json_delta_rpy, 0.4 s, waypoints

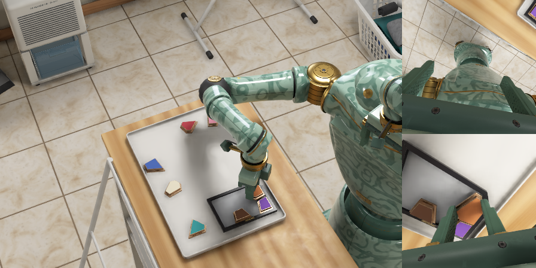R 490 -151 36, 0 0 -100, -88 -47 0, 40. L 329 114 300, 0 0 -100, 0 -100 0, 110. Camera 1222 577 1530, -39 -50 -77, -76 65 -4

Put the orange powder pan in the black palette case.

{"right": {"position": {"x": -3.0, "y": -0.2, "z": -8.5}, "grip": 0.31}, "left": {"position": {"x": -0.1, "y": 0.1, "z": 0.0}}}
